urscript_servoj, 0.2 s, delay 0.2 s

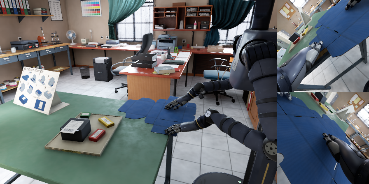R joints -12 31 -25 115 12 -46 13, 400 -156 796, 12 5 -99, 90 41 13, 30, tips 56 104 74, 27 143 97, 7 154 102, -18 145 98, -39 121 88. L joints -18 36 -39 124 -21 -56 54, 328 152 797, 12 -1 -99, -99 12 -12, 30, tips 55 -104 74, 27 -143 97, 1 -154 101, -18 -145 98, -40 -123 85. Torso joints 780. Base. Camera 259 1043 1425, 33 -87 -37, -94 -35 -1
servoj([-0.2114, 0.5429, -0.4435, 2.0151, 0.2128, -0.7986, 0.2248]) # right
rq_move(176) # right
set_thumb([0.056, 0.104, 0.074]) # right
set_index([0.027, 0.143, 0.097]) # right
set_middle([0.007, 0.154, 0.102]) # right
set_ring([-0.018, 0.145, 0.098]) # right
set_little([-0.039, 0.121, 0.088]) # right
servoj([-0.3220, 0.6301, -0.6792, 2.1693, -0.3599, -0.9800, 0.9358]) # left
rq_move(176) # left
set_thumb([0.055, -0.104, 0.074]) # left
set_index([0.027, -0.143, 0.097]) # left
set_middle([0.001, -0.154, 0.101]) # left
set_ring([-0.018, -0.145, 0.098]) # left
set_little([-0.040, -0.123, 0.085]) # left
set_torso([0.780])
set_base([0.000, 0.000, 0.0000])

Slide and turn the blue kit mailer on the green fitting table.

servoj([-0.1993, 0.5432, -0.4440, 2.0200, 0.2233, -0.8419, 0.2297]) # right
rq_move(186) # right
set_middle([0.000, 0.146, 0.109]) # right
set_little([-0.039, 0.122, 0.086]) # right
servoj([-0.3047, 0.6316, -0.6891, 2.1624, -0.3126, -1.0025, 0.9154]) # left
rq_move(216) # left
set_middle([0.009, -0.138, 0.116]) # left
set_ring([-0.017, -0.144, 0.097]) # left
set_base([0.000, 0.000, -0.0003])
